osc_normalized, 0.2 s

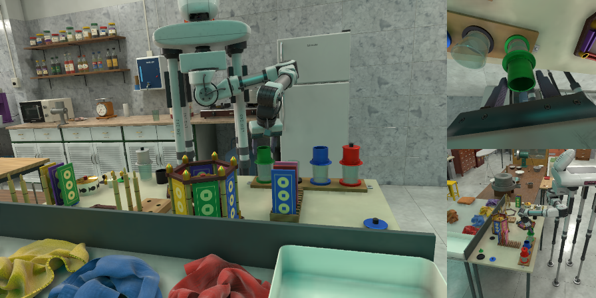R 485 213 135, -41 -5 -91, 14 -99 0, 59. Base. Camera 1581 83 416, -97 -2 -24, 0 100 -8

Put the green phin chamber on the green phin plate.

[0.000, 0.000, 0.000, 0.000, 0.000, 0.000, -0.14, 0.000, 0.000, 0.000]
